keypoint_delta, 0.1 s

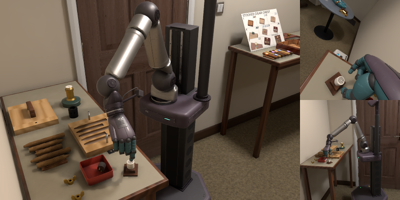R -80 595 744, 0 100 0, 44 0 -90, 25, tips 15 20 124, 15 74 126, 6 44 74, -10 40 66, -21 39 59. Base. Camera 674, 0 47 88, 100 1 0

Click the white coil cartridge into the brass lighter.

R503509500502500495498500504t500500500i500500500m500500500r500500500l500500500 B500500500
